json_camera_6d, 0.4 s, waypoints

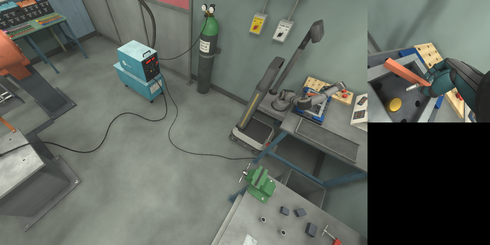R 1278 -270 1431, 3 55 84, 42 -77 48, 26, tips 13 20 104, 17 59 106, 3 59 105. Base. Camera 1325, -2 -56 -83
{"arm": {"position": [1.278, -0.270, 1.431], "rotation": [-0.908, -0.333, 0.253, 0.417, -0.769, 0.484], "gripper": 0.026, "thumb": [0.013, 0.020, 0.104], "index": [0.017, 0.059, 0.106], "middle": [0.003, 0.059, 0.105]}, "base": [0.000, 0.000, 0.000]}

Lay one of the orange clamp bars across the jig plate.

{"arm": {"position": [1.288, -0.274, 1.436], "rotation": [-0.977, -0.165, 0.133, 0.211, -0.809, 0.548], "gripper": 0.028, "thumb": [0.013, 0.019, 0.104], "index": [0.017, 0.060, 0.106], "middle": [0.003, 0.060, 0.105]}, "base": [0.000, 0.000, 0.000]}
